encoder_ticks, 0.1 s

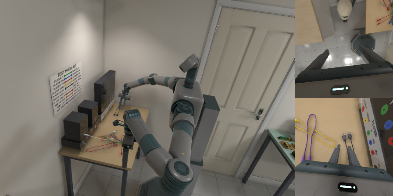R joints 67 53 -103 46 -45 60 -100, 643 -534 863, 12 44 -89, 96 -29 -1, 30. L joints 92 90 -80 142 -80 97 -127, 333 420 1176, 0 0 -100, 0 -100 0, 128. Torso joints 865. Base. Camera 209 1126 1918, 8 -88 -46, -98 -16 13
2814,2656,878,2566,1532,2725,914,30,3099,3070,1133,3668,1132,3154,606,128,865,0,0,2048

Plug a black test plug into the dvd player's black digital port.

2804,2645,880,2549,1532,2721,902,30,3099,3070,1133,3669,1132,3154,606,128,865,0,0,2048
